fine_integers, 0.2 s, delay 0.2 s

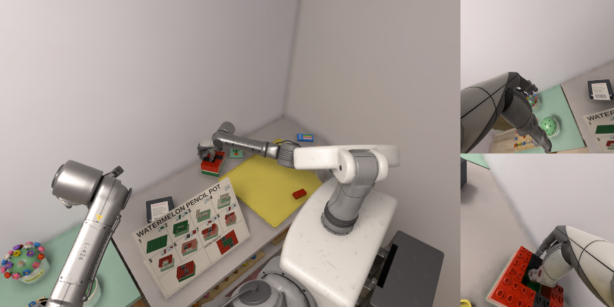R 796 -352 868, 1 0 -100, 94 35 1, 14, tips 15 29 134, 18 70 135, 7 48 68, -11 47 60. L 605 297 1284, 0 0 -100, -100 0 0, 104, tips 9 10 133, 25 -112 135, 6 -113 135, -11 -113 131. Base. Camera 17 417 1913, 46 -57 -68, -79 -62 -1
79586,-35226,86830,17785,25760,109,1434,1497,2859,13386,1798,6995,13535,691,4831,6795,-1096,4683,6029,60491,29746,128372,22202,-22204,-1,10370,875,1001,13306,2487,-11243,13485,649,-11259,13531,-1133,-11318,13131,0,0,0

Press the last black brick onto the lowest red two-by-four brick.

79597,-35218,86813,17772,25837,101,1570,1497,2759,13387,1847,7120,13567,689,4834,6788,-1095,4691,6031,60720,29687,128295,22196,-22196,-6,10370,876,1001,13306,2487,-11243,13485,649,-11259,13531,-1133,-11318,13131,9,-2,-2
